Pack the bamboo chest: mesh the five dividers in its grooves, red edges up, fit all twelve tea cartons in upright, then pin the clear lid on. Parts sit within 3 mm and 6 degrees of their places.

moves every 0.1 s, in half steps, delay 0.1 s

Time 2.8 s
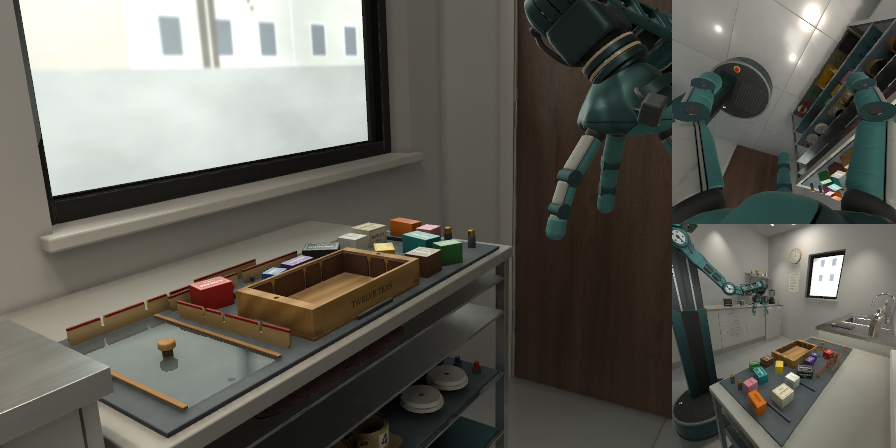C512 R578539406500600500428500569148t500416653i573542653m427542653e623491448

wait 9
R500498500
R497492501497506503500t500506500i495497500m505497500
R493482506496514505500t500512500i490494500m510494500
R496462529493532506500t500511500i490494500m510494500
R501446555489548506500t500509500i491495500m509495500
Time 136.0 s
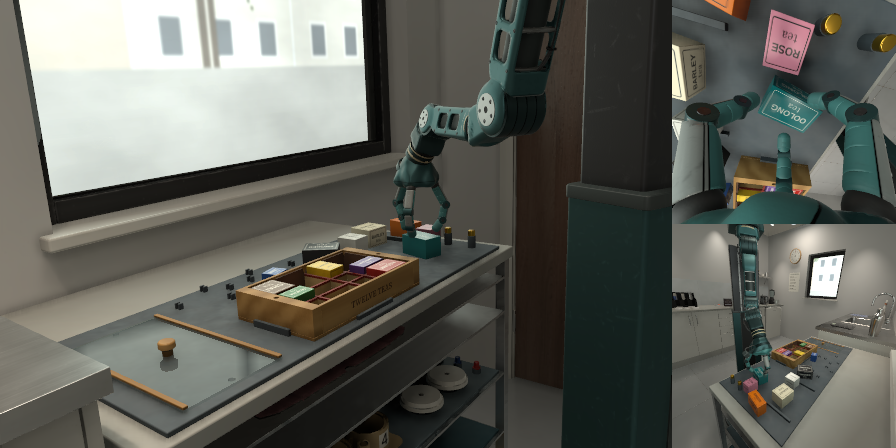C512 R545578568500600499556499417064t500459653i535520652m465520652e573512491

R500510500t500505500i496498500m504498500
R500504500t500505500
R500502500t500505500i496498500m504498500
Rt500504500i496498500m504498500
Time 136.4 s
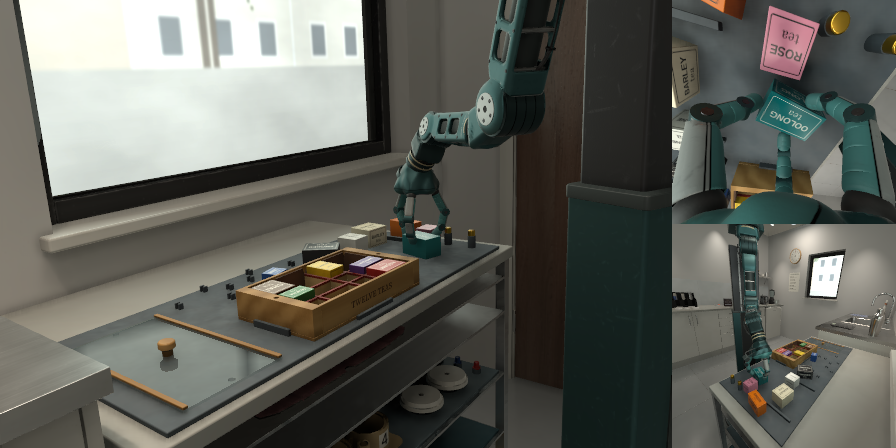C512 R545581568500600499556500417057t500463653i532518652m468519652e573511491

Rt500503499i496498499m504498499
Rt500507497i492495497m508495497
Rt500511496i487492495m513492495
hold
R500498500
R500494500
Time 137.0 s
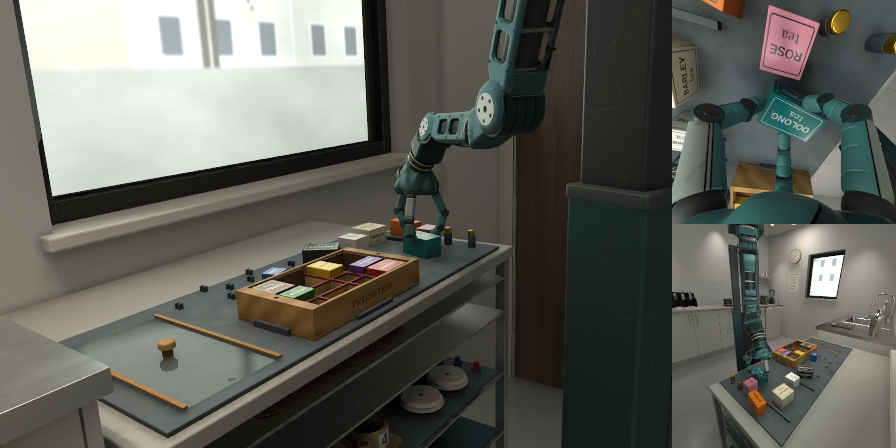C512 R545582568500600500556500417049t500467651i529517652m471517652e573512491

R500486500
R500468500
R496450494501496498500
R488436479501486498500
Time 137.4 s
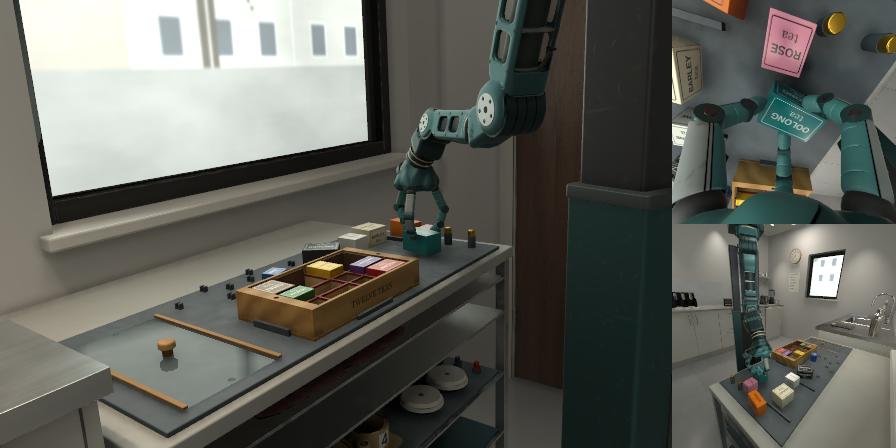C512 R545578568500600500556500417049t500468651i529517652m471517652e573512491

R477436459500474500500
R465450433499458502500
R451470410498444499500
R443486395498434499500
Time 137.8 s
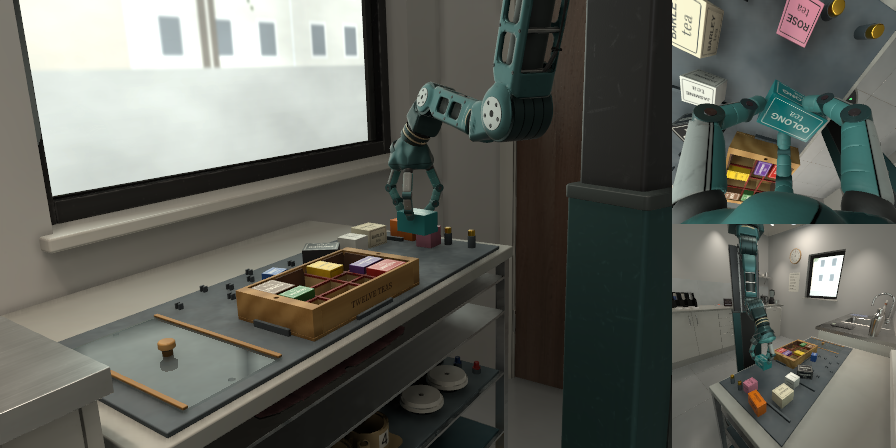C512 R541566560500600501571500429049t500468651i529517652m471517652e574513484

R441496389497430501500
R439500389497428501500
R439502389497428501500
R438502386497428501500
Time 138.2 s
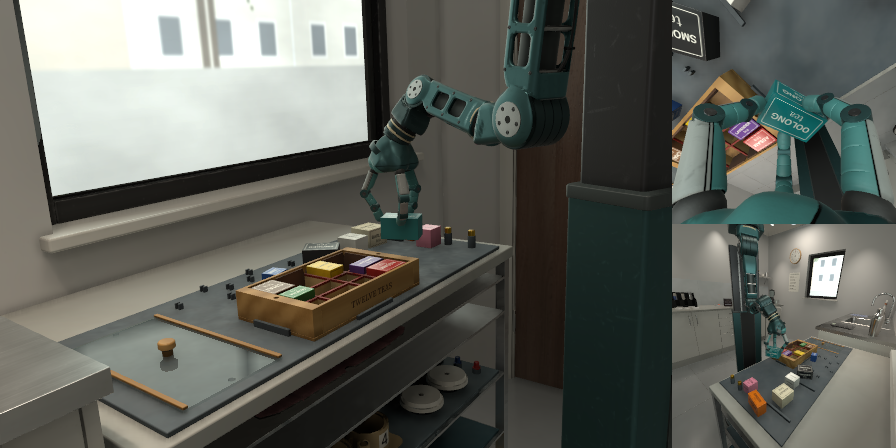C512 R528564537501600501596500472049t500468651i529517652m471517652e576515474

R437502388497428501500
R437500388497428501500
R439500389497430501500
R440502387497430501500
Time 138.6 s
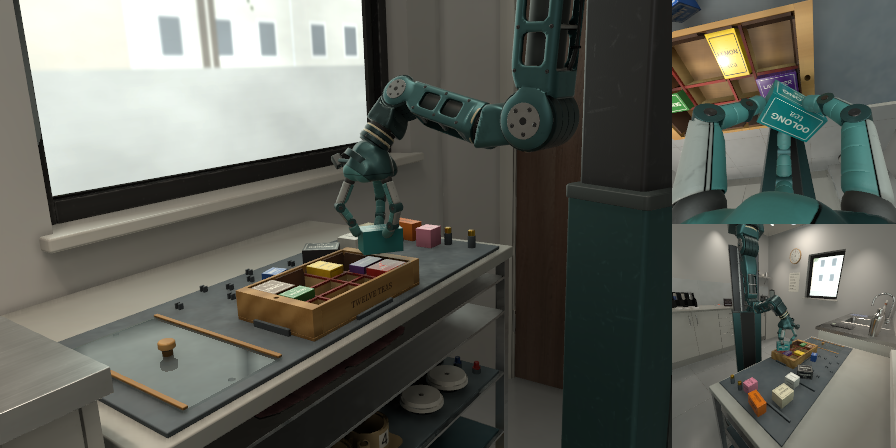C512 R515564513501600501597499524049t500468651i529517652m471517652e577515469

R442502392497432501500
R449506409497440501500
R459508426497454501500
R473514453497472501500
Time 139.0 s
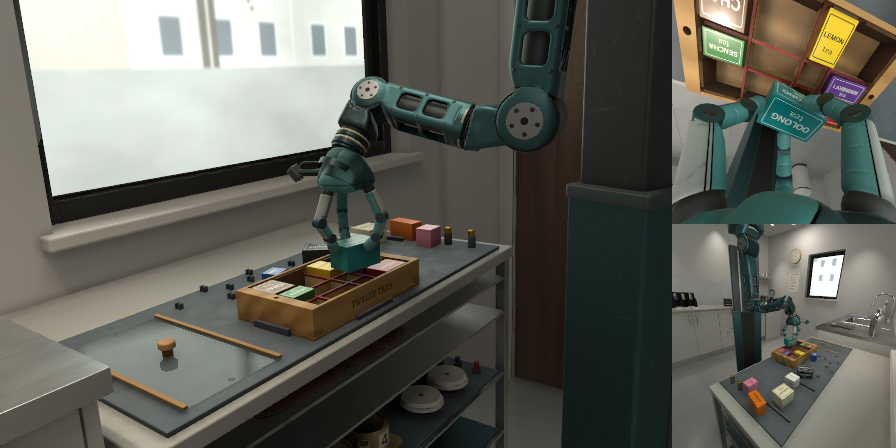C512 R504564491501600501575499566049t500468651i529517652m471517652e574515470

R487516476497486501500
R494510493497494501500
R498504499
hold
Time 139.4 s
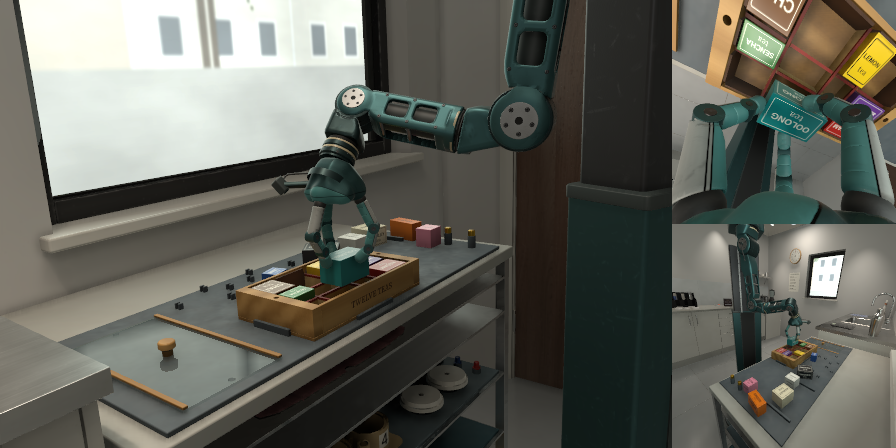C512 R500567484500600500565500576049t500468651i529517652m471517652e571515471

hold
hold
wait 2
R500500500503500499500
R500504500
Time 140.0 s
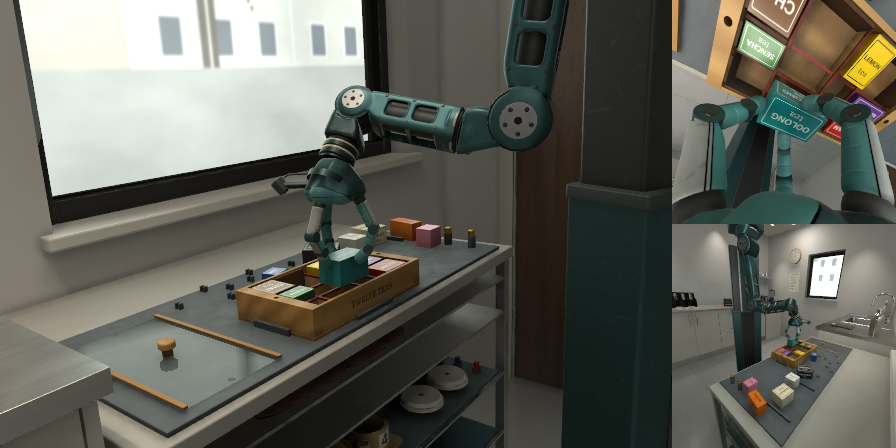C512 R500567485500600500565500576049t500468651i529517652m471517652e571515471

R501510498
R501514498
R500514500
R500514500t500508498i487494496m513494496
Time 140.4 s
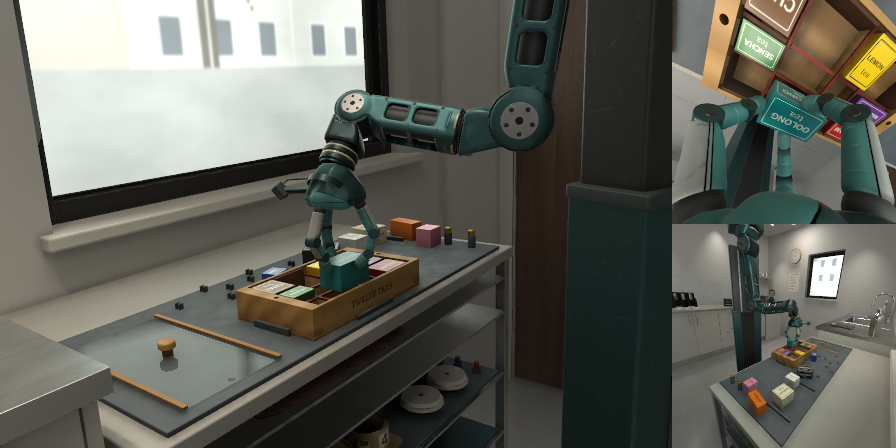C512 R500569484501600501565499576049t500468651i529517652m471517652e571515470

R501512498
R503510497
R503508499
R501508498
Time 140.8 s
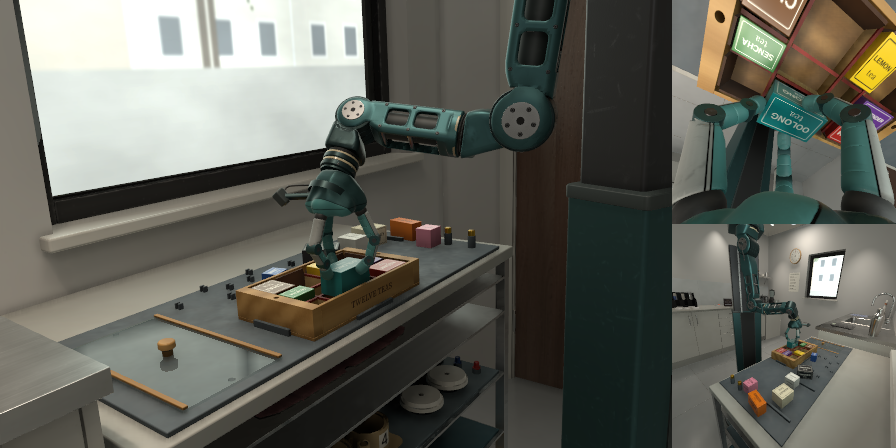C512 R500572484501600501565499576049t500468652i529517652m471517652e572515470

R500508500
R500506500i487494496m513494496
R500506500i487494496m513494496
R500504500i487494496m513494496
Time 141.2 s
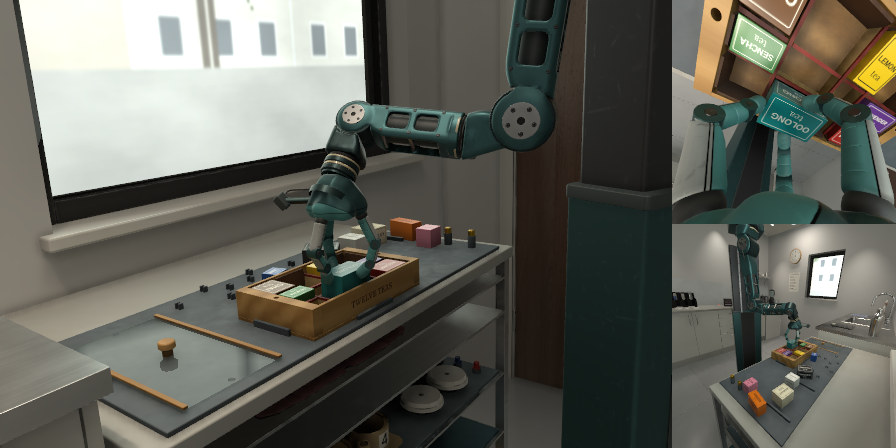C512 R500574484501600501565499576049t500468652i529517652m471517652e572515470

R500502500i487494496m513494496
Ri487494496m513494496
Ri487494496m513494496
R500500500i487494496m513494496
Ri487494496m513494496
R500504500i487494496m513494496
R500508500t500506498i490495497m510496497
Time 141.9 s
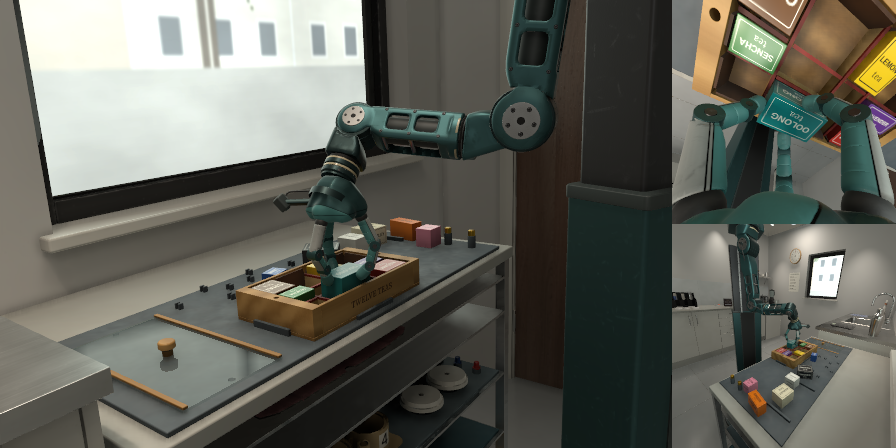C512 R500574484501600501565499576049t500468652i529517652m471517652e572515470

R500510500t500502499i497498499m503498499
R500510500t500499500i501500500m499500500
Rt500499500i501501500m499501500
Rt500498500i501501500m499501500
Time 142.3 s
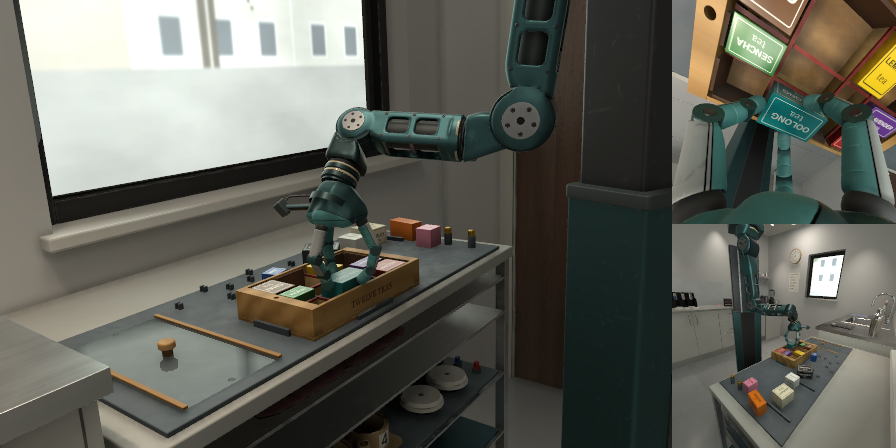C512 R500576484501600501565499576052t500467652i530517652m470517652e572515470

Rt500497500i502501500m498501500
hold
Rt500498500
Rt500497500i503501500m497501500
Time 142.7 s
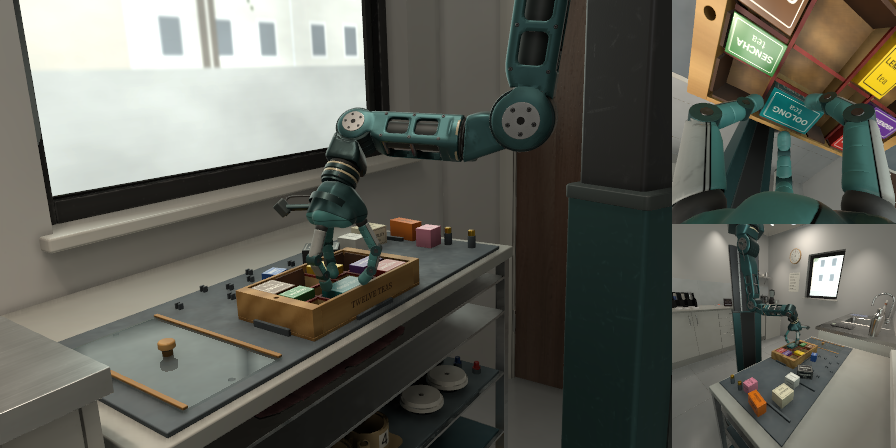C512 R500576484501600501565499576057t500463652i532518652m468518652e572515470

R502494501t500496500i503502500
R502486505500502500500
R502464525500512500500t500498501m498501501
R504440550500524500500
R506418582500542500500
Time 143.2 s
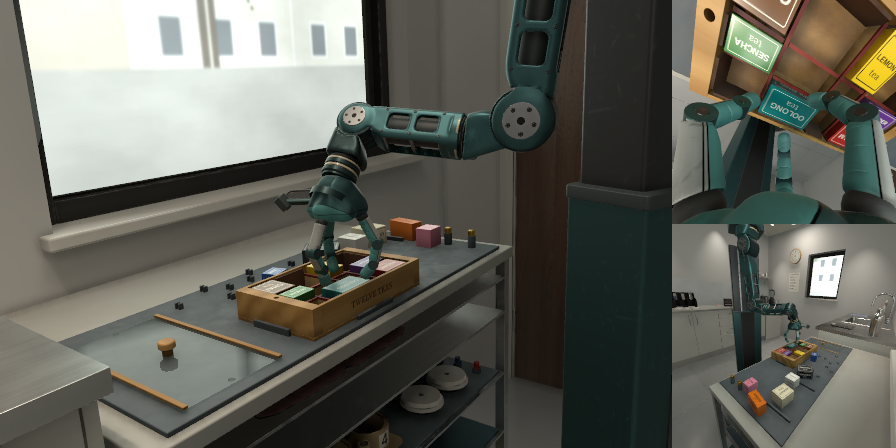C512 R501573486501600501567499574063t500460652i535520652m466520652e572515470

R511406611500556500500
R514404629500566500500
R514410638501570498500
R512430637501570498500
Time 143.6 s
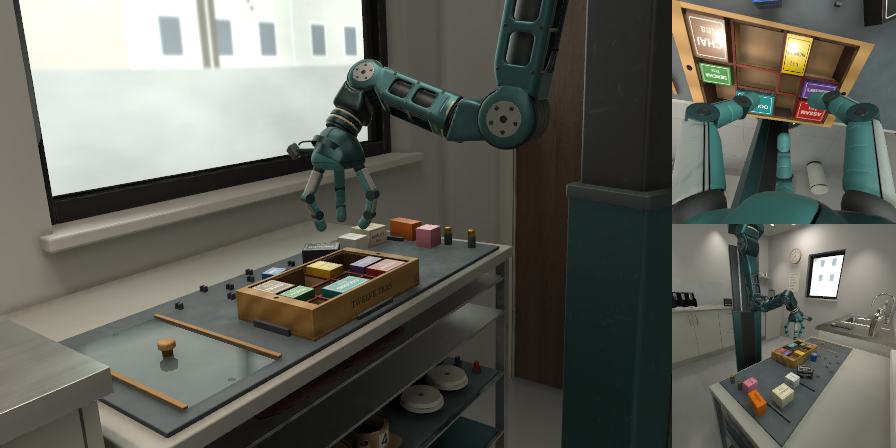C512 R503554508500600500590500544065t500459653i535520652m465520653e568514476

R511454639501570498500
R513478640501570498500
R514492638503570499500
R514498638503570499500
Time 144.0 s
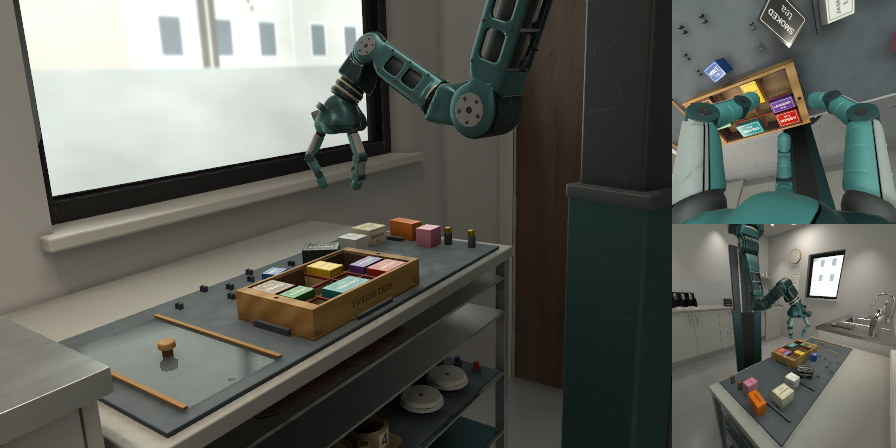C512 R505543537500600499600500494065t500459653i535520652m465520653e561510489

R513500636502568501500
R511500620504560502500
R510500595504550500500
R505500562503532499500
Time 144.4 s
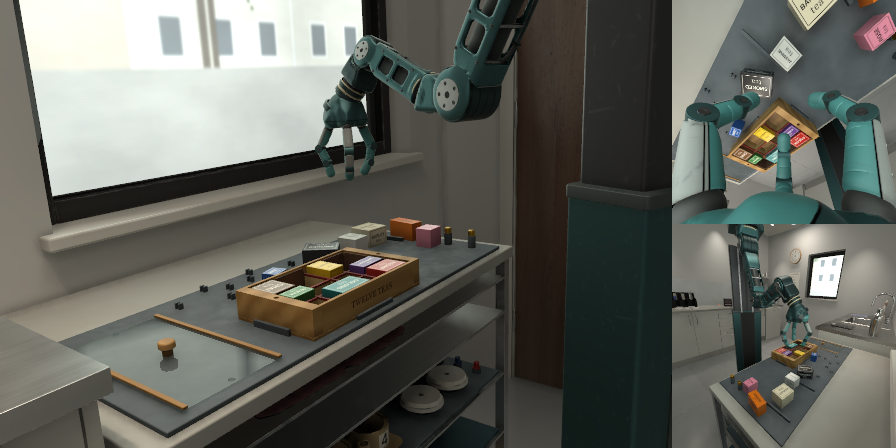C512 R508543564500600499585500448065t500459653i535520652m465520653e557504502

R501500531503516499500
R499500511
R499500502
hold
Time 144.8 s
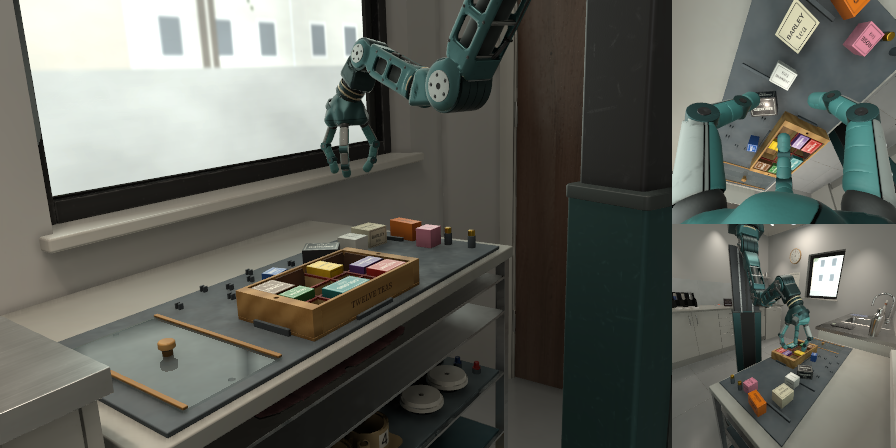C512 R509543573500600500576500435065t500459653i535520652m465520653e555501507

hold
R500504500
R500514500e500514500
R500528500e500530500
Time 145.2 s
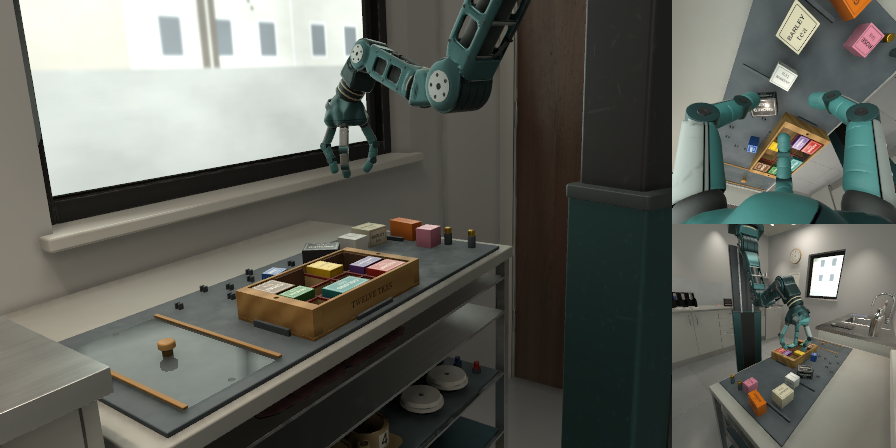C512 R509543573500600500576500435065t500459653i535520652m465520653e555502507

R500542500e500542500
R500550500e501544498
R500552500e501544498
R500548500e501544498
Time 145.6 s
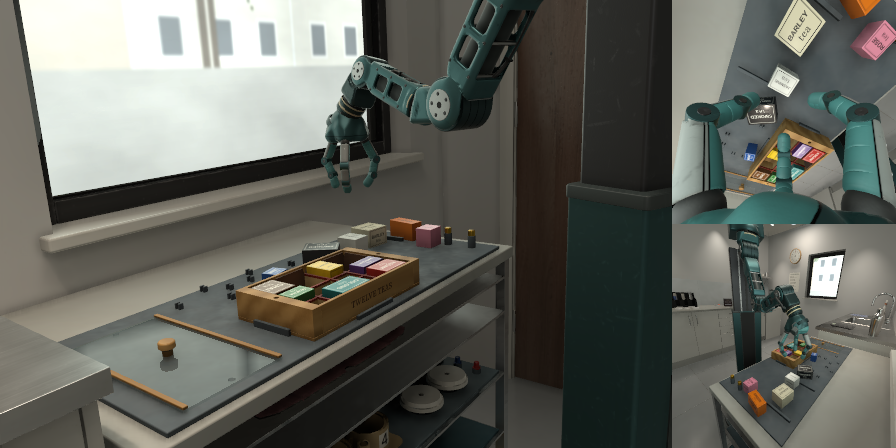C512 R509553573500600500576500435065t500459653i535520652m465520653e555509507

R500544500e500544500
R500544500e500544500
R500542500e500544500
R500540500e500544500
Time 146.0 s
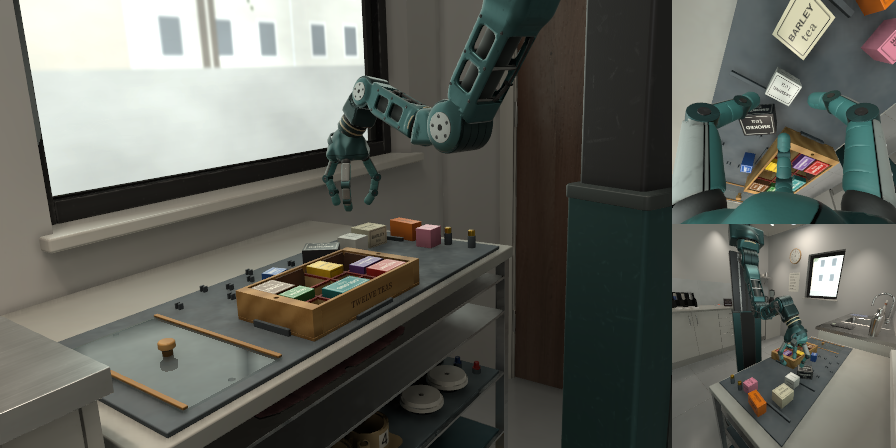C512 R509563573500600500576500435065t500459653i535520652m465520653e556519506

R500542500e500544500
R500542500e500542500
R500534500e499540502
R500518500e499530502
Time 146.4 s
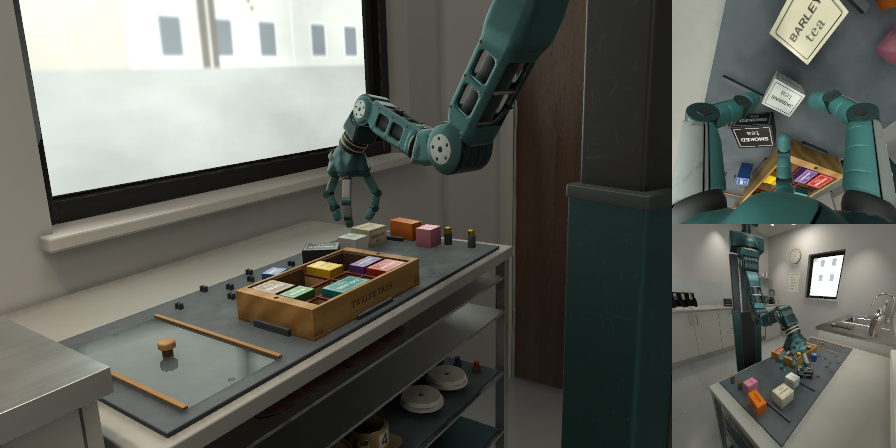C512 R509571573500600500576500435065t500459653i535520652m465520653e556528507

hold
hold
hold
hold
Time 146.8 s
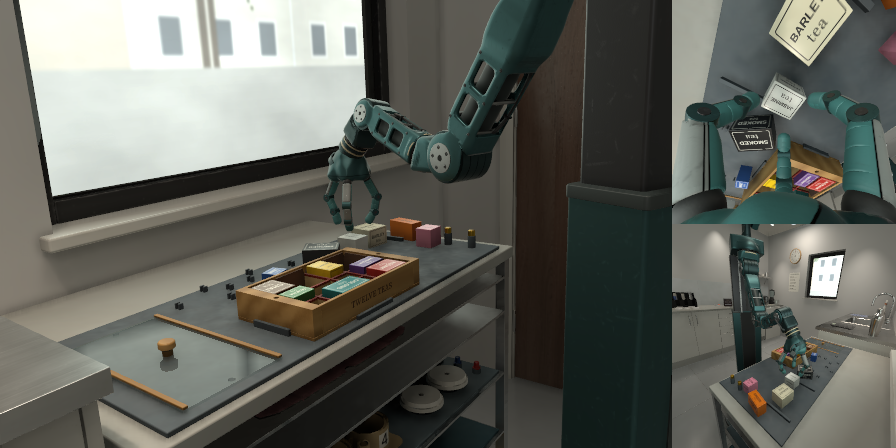C512 R509572573500600500576500435065t500459653i535520652m465520653e555532507

hold
R501508498500502500500
R501516498
R501530498
R500540500
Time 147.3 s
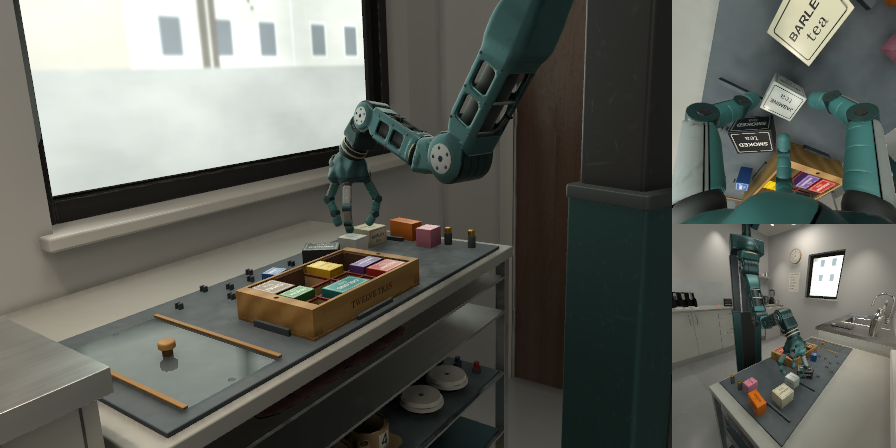C512 R509574573500600500576500435065t500459653i535520652m465520653e556532506

R500534500
R500520500t500504500i498499501m503498500
R500510500t500506500i496498501m505497500
R500506500
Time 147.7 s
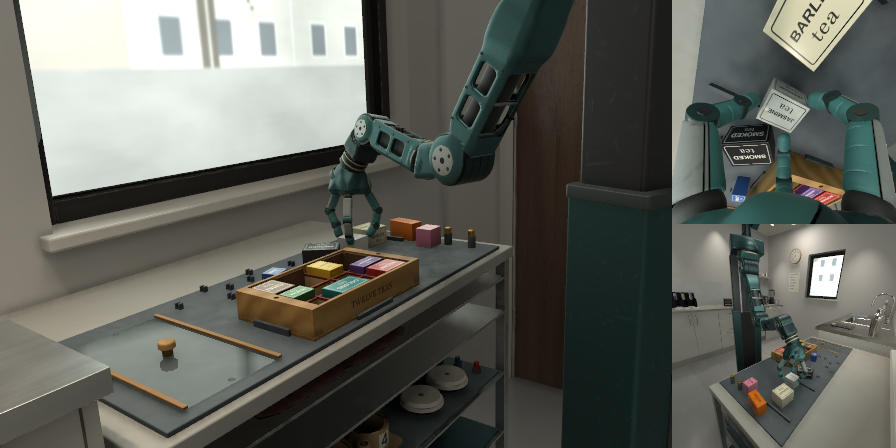C512 R509581573500600500576500435064t500460653i535520652m465520653e556533505

Rt500505500i495497500m505497500
Rt500502499i498499499m503499499
R500500500t500506498i493496498m507496498
Rt500510497i488493496m512493496
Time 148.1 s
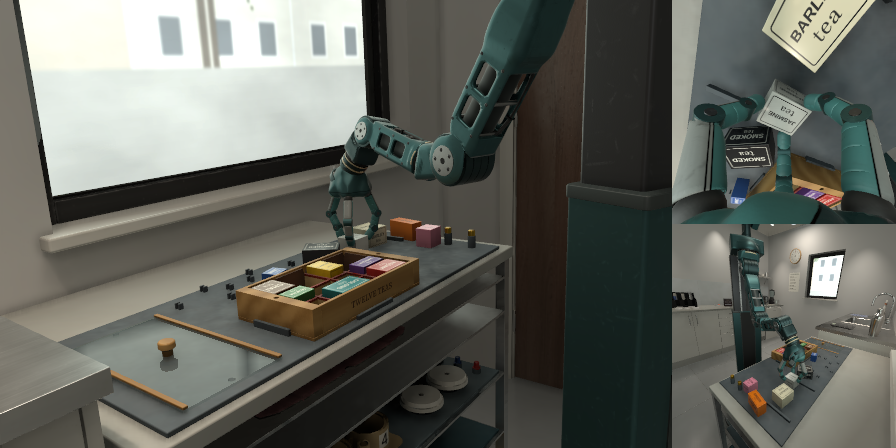C512 R509581573500600500576500435053t500466653i531518653m470517653e556533505

Rt500511497i486492495m514492495
R500500500
Rm514492495
R500494500t500507498m513493495
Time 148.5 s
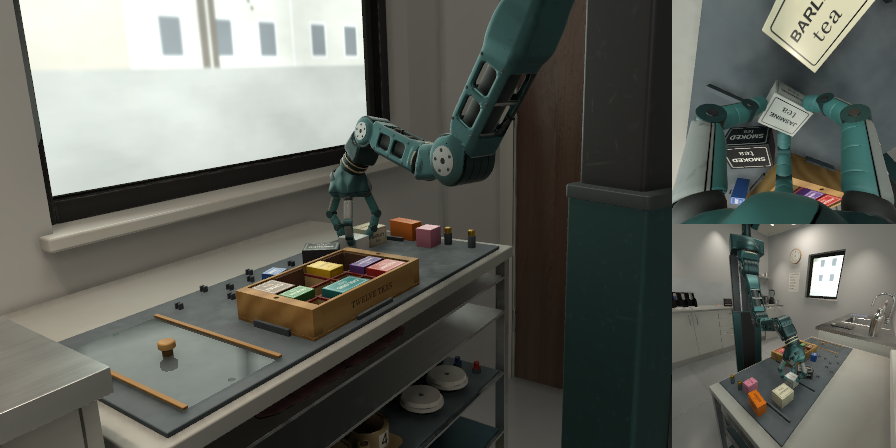C512 R509582573500600500576500435048t500469652i529517652m471517652e556533505

R500484500i488494496
R499464497
R500446491500496500500i489494496m512493496
R495434472500486500500
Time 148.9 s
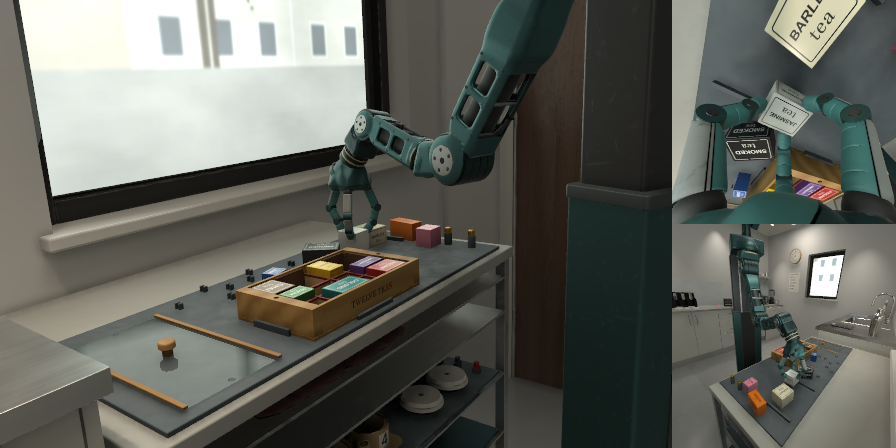C512 R509576573500600500576500435048t500469652i529517652m471516652e556533505

R489436447500476500500
R482454415498462499500
R480476390498450499500
R478490375498442499500
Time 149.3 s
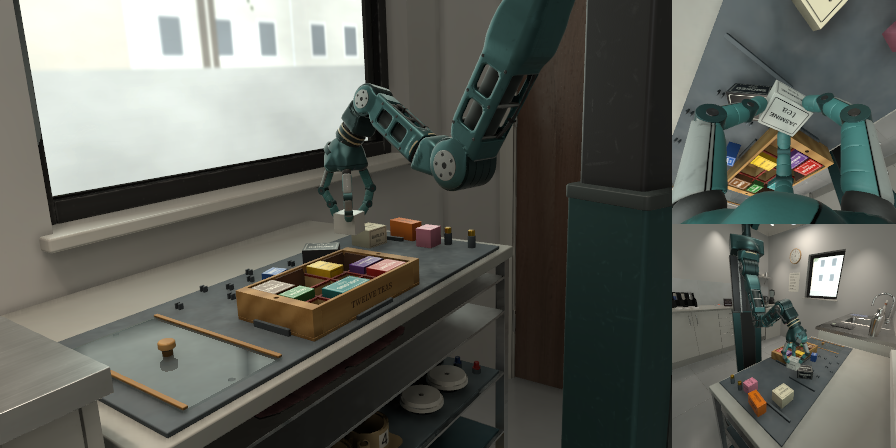C512 R506565559500600501588501453048t500469652i529517652m471517652e556534502

R477498368498440499500
R475502368498440499500t500506498i488495497m512494496
R475502368498440499500i488495497m512494496
R475502368498440499500i488495496m512494496
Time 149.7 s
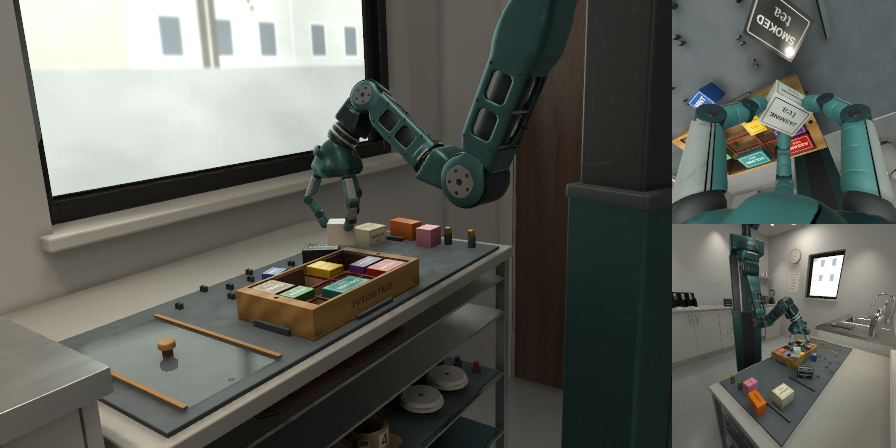C512 R501564532500600501600500494048t500469652i529517652m471517652e558539490

R475502368498440499500i488495496m512494496
R475502368498438499500i488495496m512494496
R475502368498438499500i488495496m512494496
R475502368496440498500i488495496m512494496
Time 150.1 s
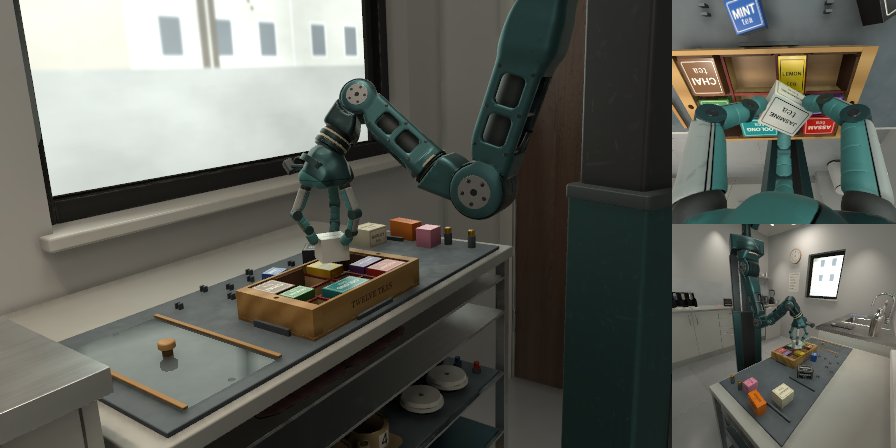C512 R496564504500600502593500538048t500469652i529517652m471517652e559542481

R477502373496442498500i488496496m512494496
R480504390497450501500i488496496m512494496
R483508413497460501500i488496496m512495496
R489514442498474499500i488496496m513494496
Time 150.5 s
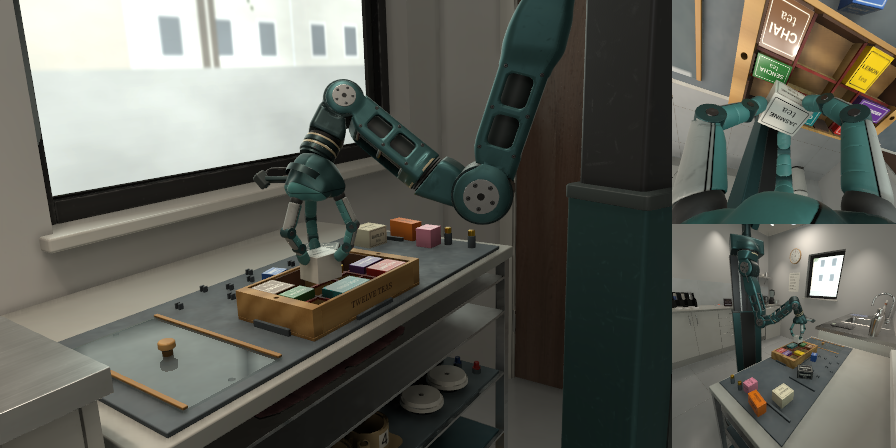C512 R492565479500600501572499570048t500469652i529517652m471517652e558542474

R494516471498486499500i488496496m513494496
R498512490i488496496m513494496
Ri488496496m513494495
Ri488496496m513494495
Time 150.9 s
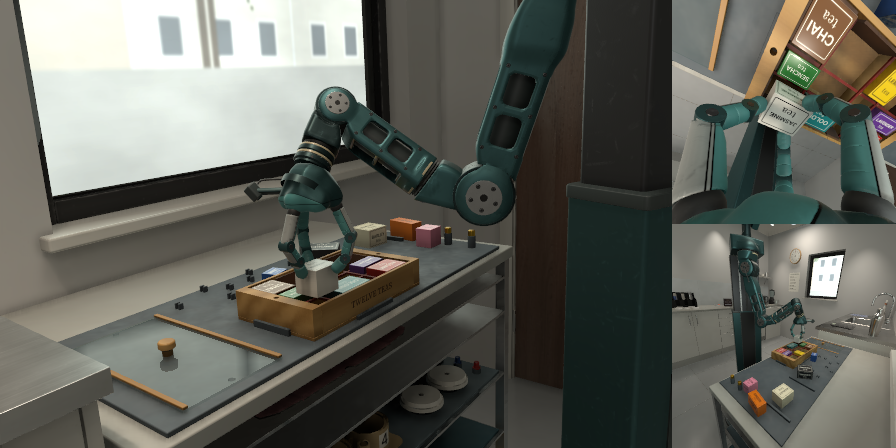C512 R490567474500600501565499576048t500469652i529517652m471517652e557542472

Ri487496496m513494495
Rt500507498i487496496m513494496
Ri486496496m514494496
Ri486495496m514494496
Ri486496496m514494495
Ri487496496m514494495
Ri487496496m514495495
R501500498i487496496m514495495
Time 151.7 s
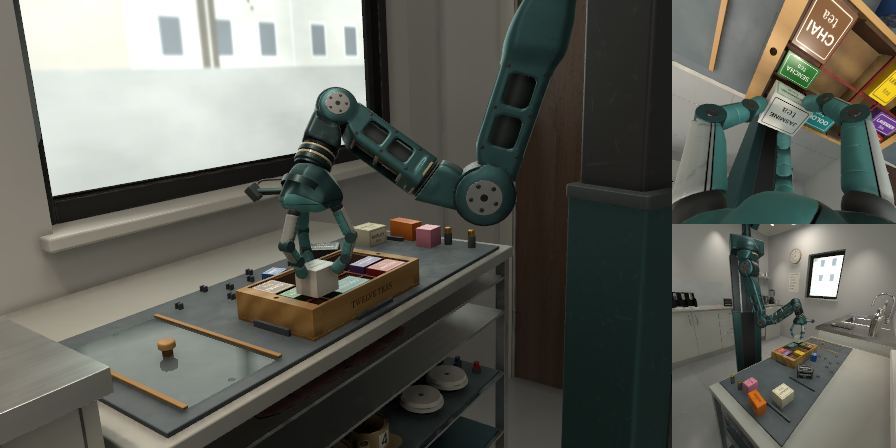C512 R491567474500600500565500576048t500469652i529517652m471516652e557542473

R500502496500498500500i487496496m514495495
R500504496501496498500i487496496m514495495
R499508497i487496496m514495495
R498512499i487496496m514495495
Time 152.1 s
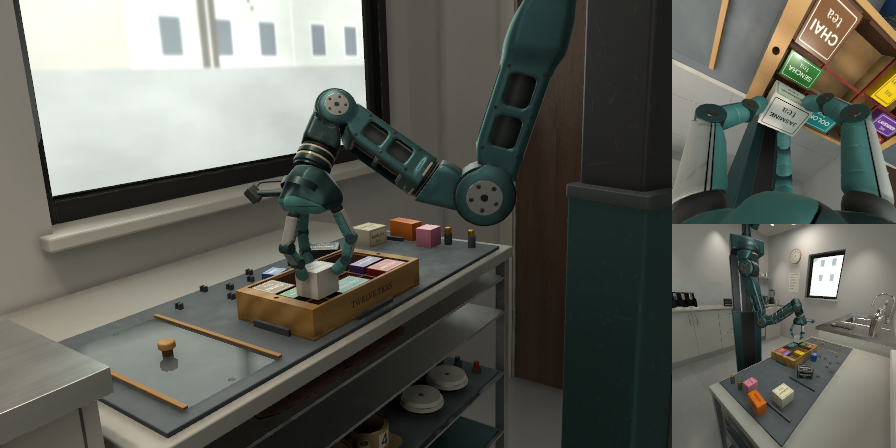C512 R491568473501600501564499577048t500469652i529517652m471516652e557542472

R500516500i486496496m514495495
R503516499i486496496m514495495
R502512496i486496496m515494495
R501510494i486496496m515494495
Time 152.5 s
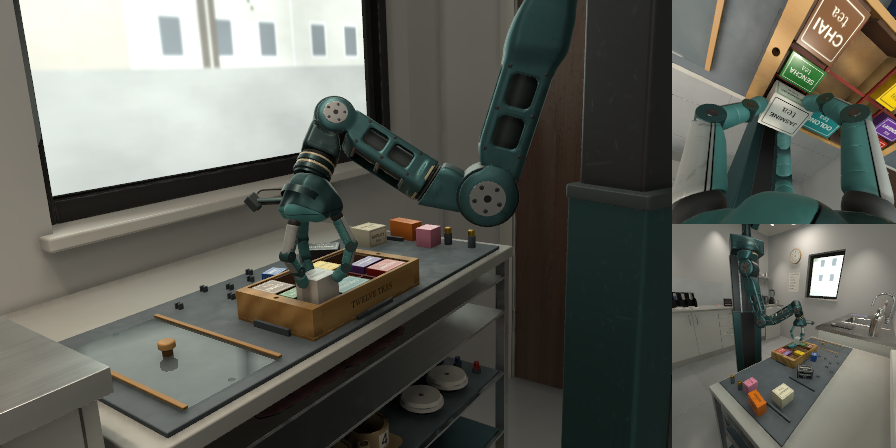C512 R491571473501600501564499577048t500469652i529517652m471516652e558543472

R500510496i486496496m515494495
R501510498i486496496m515494495
R500510500i486496496m515495495
R500508500i486496496m515495495
